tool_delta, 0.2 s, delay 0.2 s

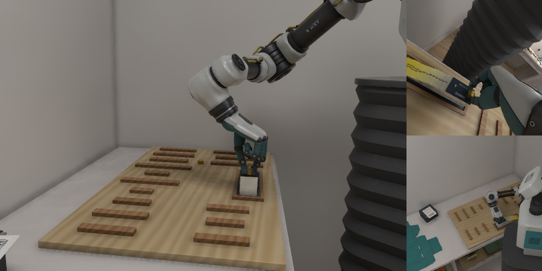R 118 253 876, 2 100 -1, 99 -2 -15, 0, tips 5 36 125, 26 56 126, 6 45 70, -10 42 62, -21 41 56. Base. Camera 341, 0 20 98, 100 -2 0

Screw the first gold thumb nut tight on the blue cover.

R500500500t514514494i494488494m500500500r500500499l500500500 B500500500
